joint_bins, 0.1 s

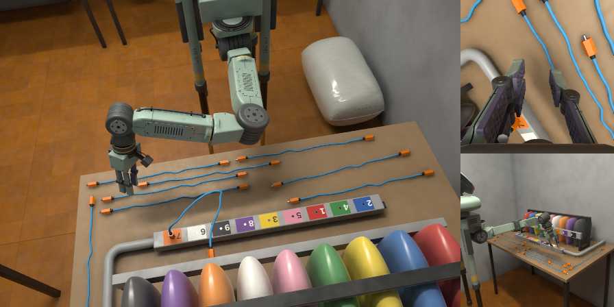R joints -4 89 73 100 -75 -98 28, 651 -398 123, 27 -17 -95, -81 49 -32, 30. Torso joints 604. Base. Camera 1200 -120 1078, -53 4 -85, 16 99 -5

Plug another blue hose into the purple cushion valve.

144 127 125 105 121 123 106 64 128 128 128 128
